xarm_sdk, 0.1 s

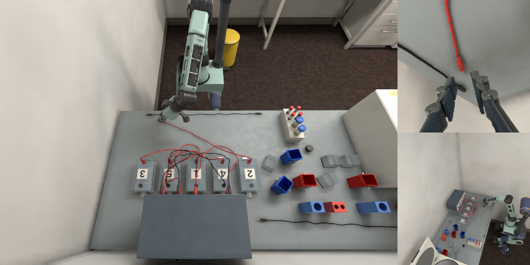R 388 -202 56, -17 -55 -82, 95 -31 1, 27. Base. Camera 887 5 889, -44 0 -90, 0 100 0
arm.set_servo_cartesian([387.9, -201.8, 55.7, 179.6, 35.1, 71.8])
arm.set_gripper_position(167)
base.move(0.0, 0.0, 0.0)

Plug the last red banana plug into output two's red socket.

arm.set_servo_cartesian([388.0, -202.5, 31.8, 179.8, 34.7, 69.7])
arm.set_gripper_position(142)
base.move(0.1, 0.0, 0.0)
